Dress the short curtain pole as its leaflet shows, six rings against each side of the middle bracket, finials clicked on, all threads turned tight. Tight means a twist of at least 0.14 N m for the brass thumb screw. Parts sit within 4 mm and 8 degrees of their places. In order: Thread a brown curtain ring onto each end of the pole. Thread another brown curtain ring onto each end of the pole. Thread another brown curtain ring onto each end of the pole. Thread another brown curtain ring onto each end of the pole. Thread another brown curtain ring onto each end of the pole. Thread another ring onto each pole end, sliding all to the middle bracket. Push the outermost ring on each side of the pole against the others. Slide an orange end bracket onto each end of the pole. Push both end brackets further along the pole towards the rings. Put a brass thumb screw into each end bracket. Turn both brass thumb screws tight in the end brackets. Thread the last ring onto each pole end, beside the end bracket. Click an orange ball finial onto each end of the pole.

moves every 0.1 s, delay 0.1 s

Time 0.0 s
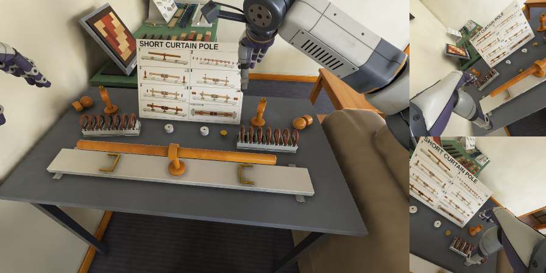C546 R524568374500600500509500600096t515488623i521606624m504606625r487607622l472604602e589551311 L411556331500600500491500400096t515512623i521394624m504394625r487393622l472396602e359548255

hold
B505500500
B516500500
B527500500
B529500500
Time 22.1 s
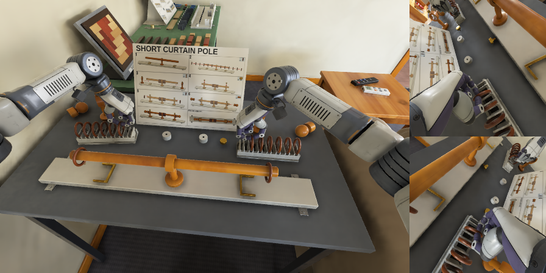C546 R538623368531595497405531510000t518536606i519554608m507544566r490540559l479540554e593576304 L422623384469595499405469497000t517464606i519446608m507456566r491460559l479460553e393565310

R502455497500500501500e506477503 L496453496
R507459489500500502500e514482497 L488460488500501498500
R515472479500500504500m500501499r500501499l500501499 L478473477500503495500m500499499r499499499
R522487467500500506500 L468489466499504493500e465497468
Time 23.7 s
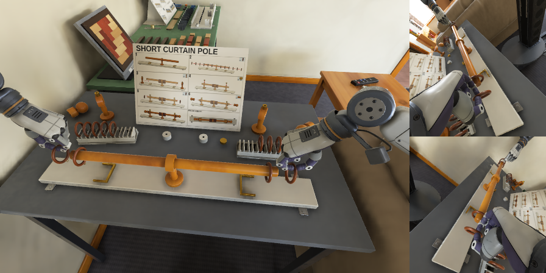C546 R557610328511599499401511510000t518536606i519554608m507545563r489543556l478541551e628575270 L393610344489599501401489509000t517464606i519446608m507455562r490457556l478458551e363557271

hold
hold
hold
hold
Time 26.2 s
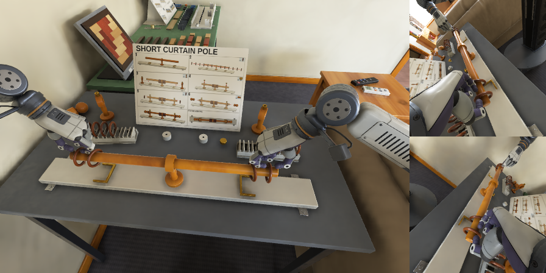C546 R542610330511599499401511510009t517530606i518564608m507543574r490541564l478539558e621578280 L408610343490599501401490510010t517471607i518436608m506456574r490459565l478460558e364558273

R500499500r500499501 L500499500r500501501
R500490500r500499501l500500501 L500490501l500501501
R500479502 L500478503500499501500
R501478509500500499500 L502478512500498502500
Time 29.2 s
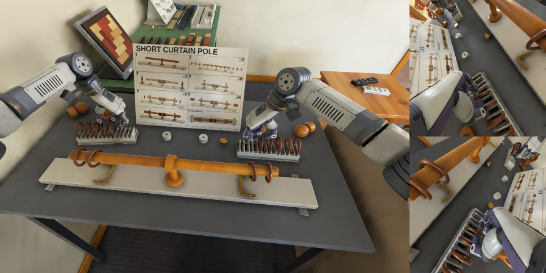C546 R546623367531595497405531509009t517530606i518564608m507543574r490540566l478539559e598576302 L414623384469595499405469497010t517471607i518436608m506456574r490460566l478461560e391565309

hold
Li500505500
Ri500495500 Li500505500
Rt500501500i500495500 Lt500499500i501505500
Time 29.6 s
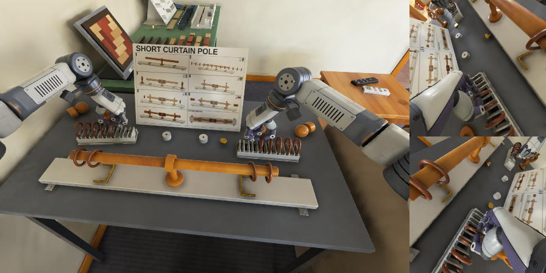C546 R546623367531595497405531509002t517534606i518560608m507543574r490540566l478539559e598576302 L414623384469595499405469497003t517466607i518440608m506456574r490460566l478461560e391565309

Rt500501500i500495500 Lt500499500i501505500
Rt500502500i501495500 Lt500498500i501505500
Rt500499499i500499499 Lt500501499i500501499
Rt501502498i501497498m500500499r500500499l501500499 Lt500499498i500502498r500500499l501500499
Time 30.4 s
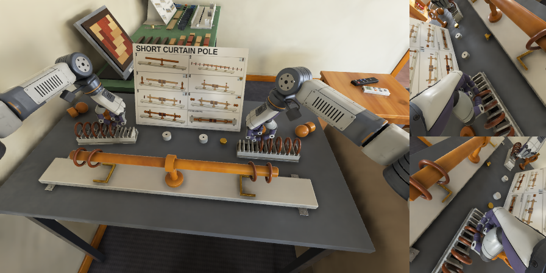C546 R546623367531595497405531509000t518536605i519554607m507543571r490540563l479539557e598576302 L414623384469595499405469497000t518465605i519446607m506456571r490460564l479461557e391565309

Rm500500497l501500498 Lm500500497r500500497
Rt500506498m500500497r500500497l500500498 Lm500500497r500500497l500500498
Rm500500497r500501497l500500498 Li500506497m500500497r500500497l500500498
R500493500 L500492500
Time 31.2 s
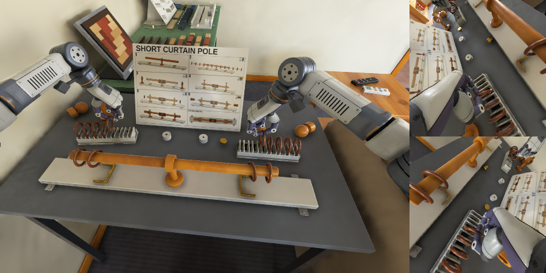C546 R546615367531595497405531509000t517536606i519554608m507543565r490541557l478540552e599573302 L414614384469595499405469497000t518464606i519446608m506456564r491460558l479460552e390562309

R508471481500500504500 L484472478500503496500
R513484469500500506500 L476487467499504493500e468495469
R517493460500500508500m500501499r500501499l500501499 L471495459499505492500r500499499l500499499
R519498455500500509500 L469498456499505491500
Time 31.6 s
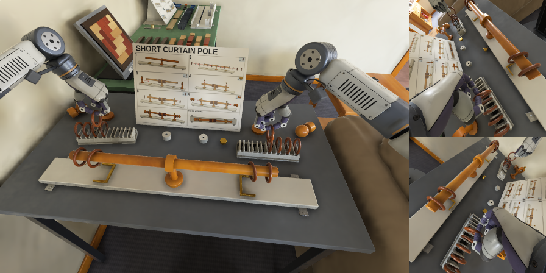C546 R549604359525597498404525509000t517536606i519554608m507544563r490542557l478541551e605570299 L408604375475597500403475501000t518464606i519446608m506455563r490459557l479459551e382558302

R520500453500500510500e541506456 L469499454499506491500
R517503452500500509500 L471503454499505491500r500499499
R513508452500500508500 L475508453499504493500
R507513456 L481512455499503495500
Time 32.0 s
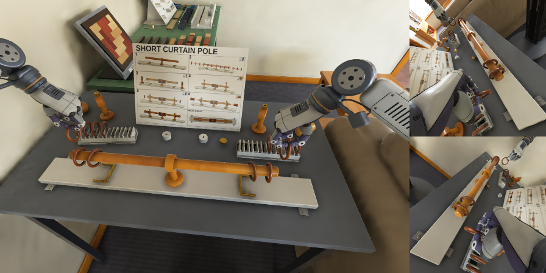C546 R556605341514599499401514510000t517536606i519554608m507545562r490542556l478542551e620573283 L397605358486599501401486508000t518464606i519446608m506455563r490458556l478458551e370558286

R502515464 L489515462
R500512476 L495513474
R500507489 L498508488
hold
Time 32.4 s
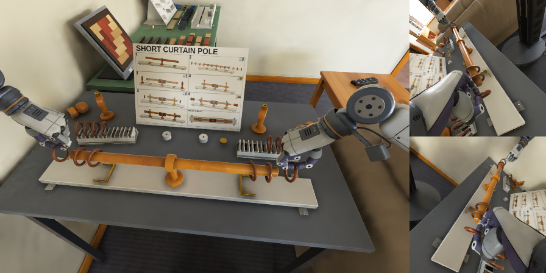C546 R557610328511599499401511510000t517536606i519554608m507545562r490542556l478542551e628574270 L393609344489599501401489510000t518464606i519446608m506455563r490457556l478458551e363557271

R500501501500500501500
hold
hold
hold
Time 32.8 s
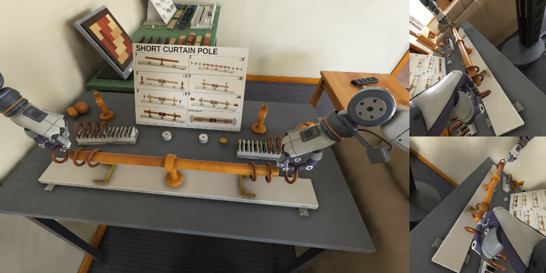C546 R557610328510599499401510510000t517536606i519554608m507545562r490542556l478542551e628574269 L393610344489599501401489510000t518464606i519446608m506455563r490457556l478458551e363558271

hold
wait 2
R489500501t502505498 L511500499
R478499502 L522501498
R470500503 L529501497
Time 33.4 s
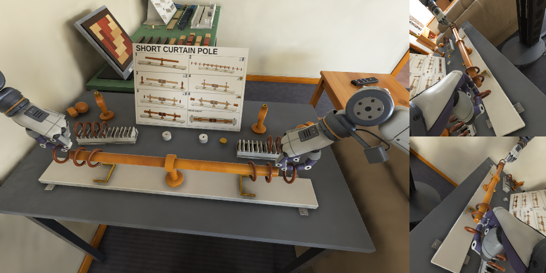C546 R554610329510600499401510510000t518536606i519554608m507545562r490542556l478542551e628575270 L396610344489599501401489510000t518464606i519446608m506455563r490457556l478458551e363558271

R471500504 L528501497
R474501503 L526500497
R479500502t501504498i501496498 L521501498t500496498i501504497
R487500501t500501499i500499499 L513501499t500499499i500502499
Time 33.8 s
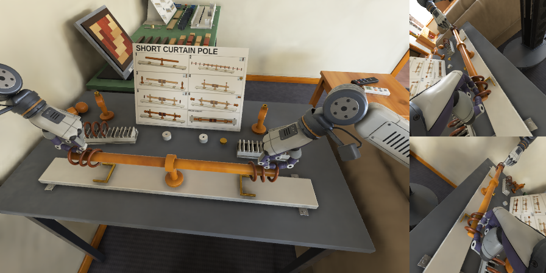C546 R544610330510599499401510510000t518536606i519554608m507545562r490542556l478542551e623577278 L406610343489599501401489510000t518464606i519446608m506455563r490457556l478458551e363558272

Rt500499500i500501500 Lt500501500i500499500
Rt500497500i499503500 Lt500503500i499497500
Rt500495500i499505500 Lt500505500i499495500
Rt500492502i499510500m500499505r500500503l501498503 Lt500508502i499490500m500501505r500500503l500501504
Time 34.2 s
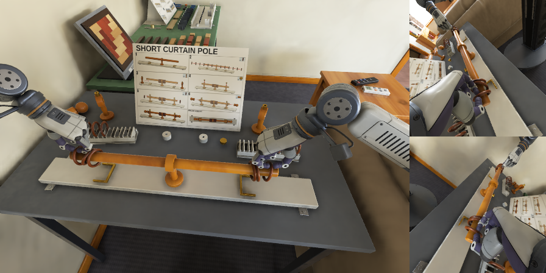C546 R542610330510599499401510510002t518534606i519556608m507545562r490542556l478542551e621578280 L408610343489599501401489510002t517467606i519444608m506455563r490457556l478458551e364559273

Rt500496501i499508500m500498507r500499504l501497505 Lt500504501i499492500m500502507r500501503l500501503
Rt500499500i500504500m500499508r500498507l501498506 Lt500501500m500501509r500502507l501502506
Rt500502499i500501500m500500506r500500504 Lt500498499m500500506r500501504l500501503
Rm500500505r500500504l500500504 Lm500499504r500500504
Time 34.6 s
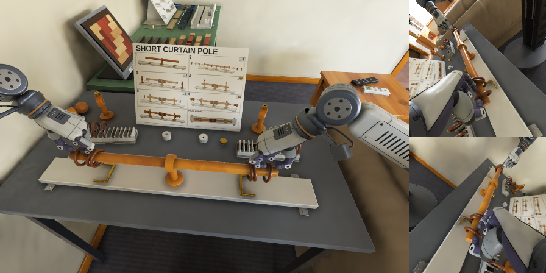C546 R542610330510599499401510510010t518529607i518564608m507543570r490541562l479539556e621578280 L408610343489599501401489510010t517471607i518436607m506457571r490459561l479460555e364559273

Rr500500502l500500502 L500500500r500500502l500500502
Rl500500502 Lr500500502
Rr500500502 Lm500500501r500500502
Rr500500502 Ll500500502
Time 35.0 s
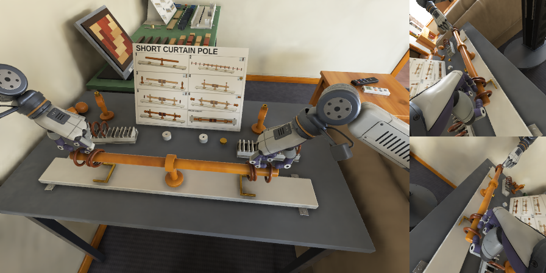C546 R542610330510599499401510510009t518530606i518564608m507543574r490541564l478539559e621578280 L408610343489599501401489510010t517470606i518436608m506456573r490459564l478460558e364559273

Rr500499501 Lr500501502
Rr500499501
R500492501 L500491501l501500501
R500480502 L500479502
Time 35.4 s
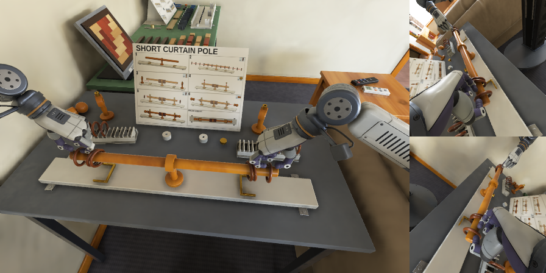C546 R542609330510599499401510510009t518530606i518565608m507543574r490540566l479539559e621578280 L408609343489599501401489510009t517470606i518435608m506456574r490460566l478461560e364558273

R502478508500500498500 L500477510501499501500
R505485517499500497500 L500486521500498503500e507496518
R510498531499500495500 L500498537500497505500e515501533
R513506544499500493500 L500506550500496507500i500501500
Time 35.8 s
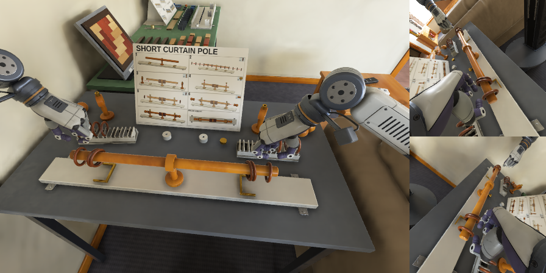C546 R543603334512599498401513510009t518530606i518565608m507543574r490540566l479539559e620575283 L408603348487599501401487508009t517470606i518435608m506456574r490460566l479461560e365558276

R515510552499500491500 L500511557500495509500
R515511553499500491500e475490529 L499511558501494509500
R516512552500500491500 L499512557501494509500
R516514549500500491500 L499514555501495509500
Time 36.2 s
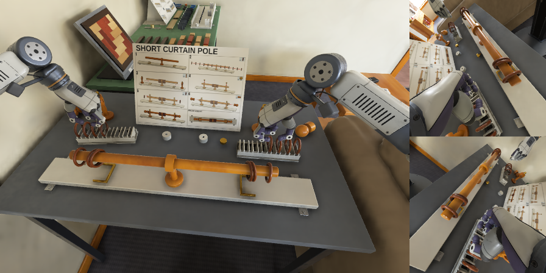C546 R549607353523597497403523509009t518530606i518565608m507543574r490540566l479539559e612573292 L407607369477597500403477501009t517470606i518436608m506456574r490460566l479461560e375560293

R512519537500500493500 L500519543501497507500
R507524523501500496500 L500524526501498505500
R503520510501500498500 L499521511
R500510502
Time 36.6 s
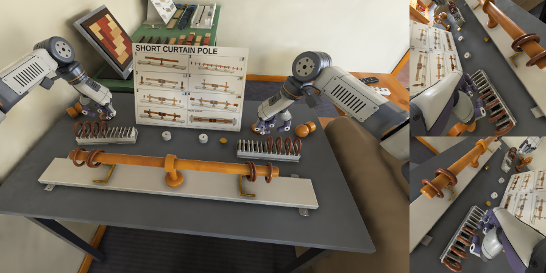C546 R553614365530595496405531509009t518530606i518565608m507543574r490540566l479539559e603572299 L407614383469595498405469497009t517470606i518436608m506456574r490460566l479461560e388561306

hold
L500500500
hold
hold
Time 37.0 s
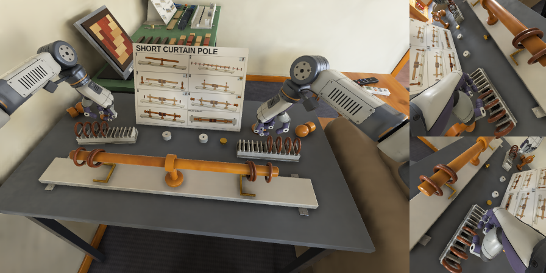C546 R553616366531595497405531509009t518530606i518565608m507543574r490540566l479539559e603573300 L407616384469595499405469497009t517470606i518436608m506456574r490460566l479461560e389562308

hold
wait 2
R500508500 L500508500
R500516500 L500516500e501504501
R500521500 L500521500e501505500
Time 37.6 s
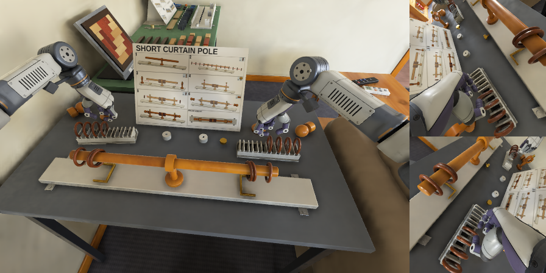C546 R553617366531595497405531509009t518530606i518565608m507543574r490540566l479539559e603573300 L407617384469595499405469497009t517470606i518436608m506456574r490460566l479461560e389563308

R500518501 L500518501
R500511500 L500511500
hold
hold
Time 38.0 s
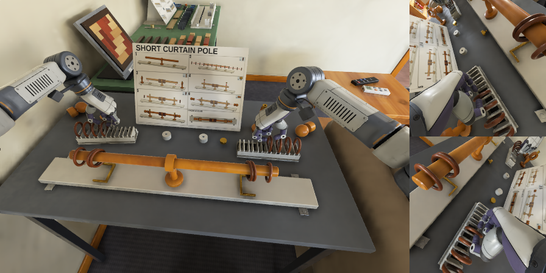C546 R553623366531595497405531509009t518530606i518565608m507543574r490540566l479539559e602576299 L407623384469595499405469497009t517470606i518436608m506456574r490460566l479461560e389564308

Rt500505500i500495500 L500500500t500495500i501505500
hold
Ri500495500 Li500505500
Ri501495500 Li500505500
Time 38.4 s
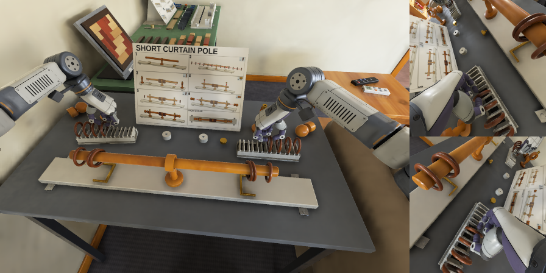C546 R553623366531595497405531509003t518534606i518560608m507543574r490540566l479539559e602576299 L407623384469595499405469497003t517466606i518440608m506456574r490460566l479461560e389565308

Ri501495500 Lt500499500i500505500
Rt500501500i501495500 Lt500499500i501505500
Rt499502500i500495500 Lt500497500i501505500
Rt500500499i500499499 Lt500500499i500502499r500500499l500500499
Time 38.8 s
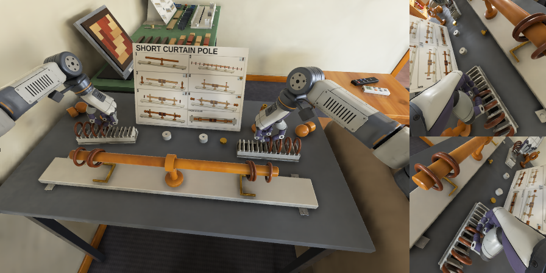C546 R553623366531595497405531509000t518535607i519555609m507543574r490540566l479539559e602576299 L407623384469595499405469497000t517465607i519445609m506456574r490460566l479461560e389565308

Rt500502498i500498498m500500499r500500498l500500499 Lt501497497i501503497m500500498r500500498l500500498
Rt501505497i501496496m500500497r500500497l501500497 Lt501495496i501505496m500500497r500500497l500500497
Ri501495497 Li501504497m500500497r500500497
Rt501506498i501494498m500500497r500500497 Lt500494498i500505498m500500497r500500497l501500497
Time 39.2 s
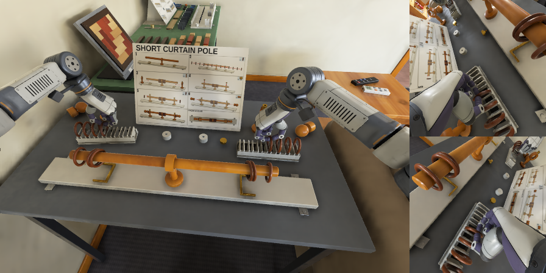C546 R553623366531595497405531509000t518536605i519554607m507543572r491540564l479539558e602576299 L407623384469595499405469497000t518464605i519446607m506456572r490460564l479460558e389565308

Rm500500497r500500497l500500498 Lm500500497r500500497
Rm500500497l500500498 Lm500500497r500500497l501499498
Ri501494497m500500497r500500497l500500498 Li501506497m500500497r500500497l500500498
Rm500500497r500500497l500501498
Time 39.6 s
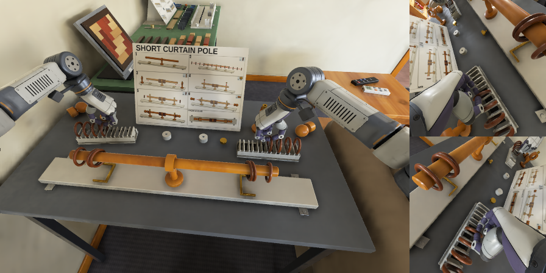C546 R553623366531595497405531509000t518536606i519554608m507544568r491540561l479540555e602576299 L407623384469595499405469497000t517464606i519446608m507456568r491460560l479460555e389565308

R500492500 L500491500m500500497r500499497l500500498
R500477500m500500497r499501498l500501498 L500474500
R500461499 L499459498t501494498m500500497l500499498
R501454495500500501500 L497453493500500499500
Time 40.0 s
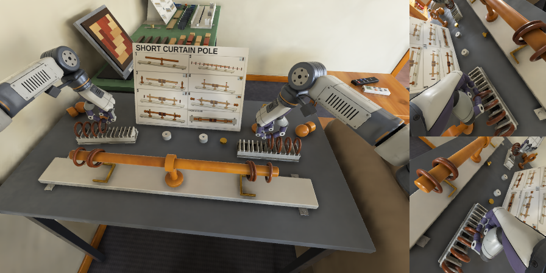C546 R553618366531595497405531509000t518536606i519554608m507544565r490540558l479541553e602575299 L407617384469595499405469497000t517464606i519446608m507456565r491459557l479460553e389563307

R503459485500500503500m500501498r500501499l500501498e515483493 L492461482500502496500m500499498r499499499l500499499
R506474470501500506500 L485475467499504493500
R508488456501500509500 L479490454499506491500
R509496448501500511500r500501499 L476497447499507489500r500498499l500499499e461500451
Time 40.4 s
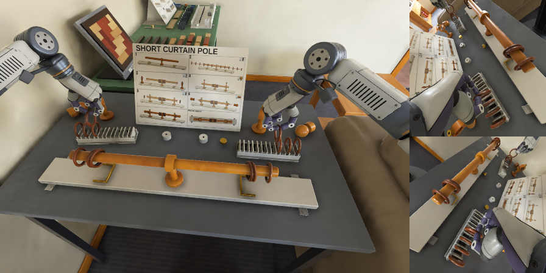C546 R555605359526597498404526510000t518536606i519554608m507545563r490541557l478542551e608569297 L403605375475597500403475500000t517464606i519446608m507455563r490459557l478459551e382559302

R509501444500500511500 L476501444499506489500
R507507444500500510500 L478506444499505490500
R504512449500500507500 L483512448499504493500
R500515458 L489516456
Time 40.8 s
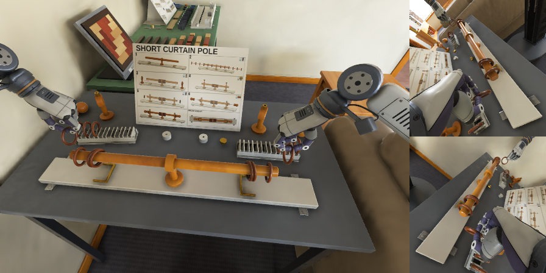C546 R557605338513599500401513510000t518536606i519554608m507545563r490542556l478542551e623573280 L395605355487599502401487508000t517464606i519446608m507455563r490457556l478458551e368559283

R498514471499500502500 L495515469
L498510484
R500503497
hold
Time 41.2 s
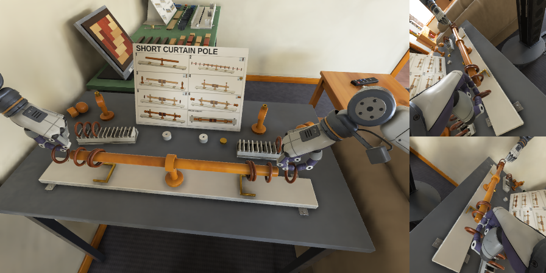C546 R557610328510599499401510510000t518536606i519554608m507545563r490542556l478542551e628575270 L393610344489599502401489509000t517464606i519446608m507455563r490457556l478458551e363558271

hold
hold
hold
hold
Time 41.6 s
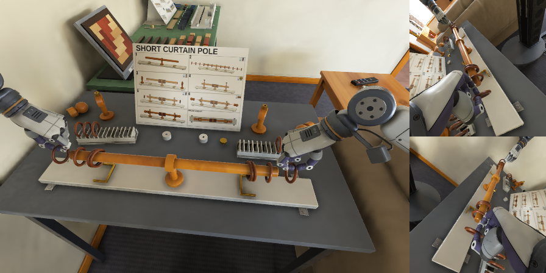C546 R557610328510599499401510510000t518536606i519554608m507545563r490542556l478542551e628575270 L393610344489599501401489509000t517464606i519446608m507455563r490457556l478458551e363558270

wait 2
R489500500 L511500499
R478500501 L522499498
R470500502 L530500498
R471500503 L529500498
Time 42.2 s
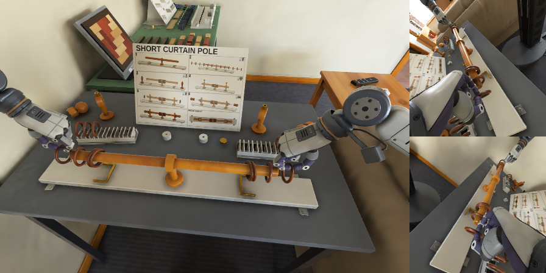C546 R553610328510599499401510510000t518536606i519554608m507545563r490542556l478542551e627576272 L397610344489599501401489509000t517464606i519446608m507455563r490457556l478458551e363558271

R475501503e488502517 L525501498500500499500
R479501502t500504498i501496498r500501500 L521501497t501496498i501504498
R487501501t500502499i500499499 L512501498t500499499i500502499
Rt500499500i500501500r500499500 L505500499t500501500i500499500
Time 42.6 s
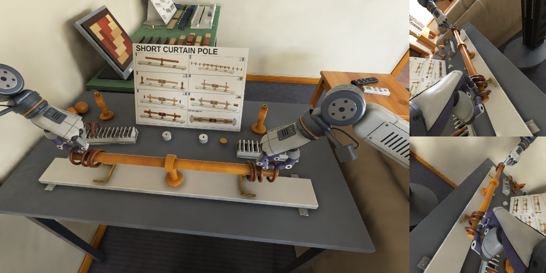C546 R542610329510599499401511510000t518536606i519554608m507545563r490542556l478542551e621578279 L408610343490599501401490509000t518464606i519446608m507455563r490457556l478458551e363559272

Rt500497500i499503500r500499500 L501500500t500503501i500497500
Rt500495500i499505500 Lt500505501i499495499
Rt500492500i499510499m500499505r500499504l500499503 Lt500508501i499490499m500501505r500502504l500502504
Rt500496500m500498507 Lt500504500i499492500m500501506r500501504l500501503
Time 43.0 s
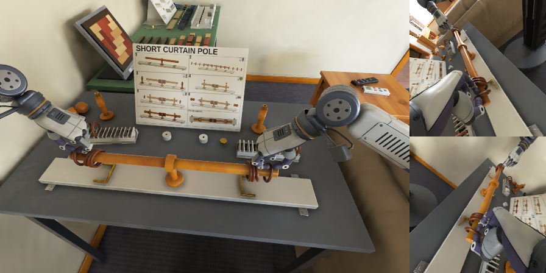C546 R542610329510599499401510510003t518533606i518557608m507545563r490542556l478542551e621578279 L408610343490599501401490509003t517467607i519443608m507455563r490457556l478458551e363559272

Rt500499501i499505500m500498508r500499507l501498506 Lt500500499m500500507r500502507l501502506
Rt500502500i500501500m499500506l500499503 Lt500498499i500499500m500500506r500500504l500500503
Rt500501500m499501504r500500504 Lm500500505r500500504l500500503
Rm500501503l500500502 Lr500500502l500500502
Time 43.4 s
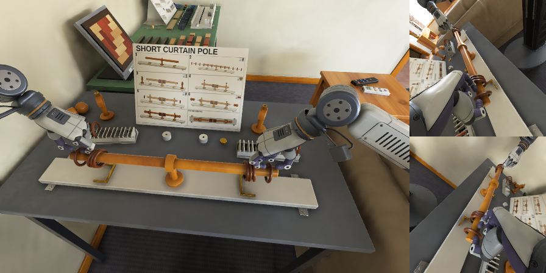C546 R542610329510599499401510510010t518529607i518565608m507542571r490540563l479540556e621578279 L408610343490599501401490509010t517471606i518436608m507456570r490459562l478460556e363559272

Rr500500502 Lr500500502
Rm500500501 Lm500500501
Rl500500502 Lr500501501l500500501
Lr500501501
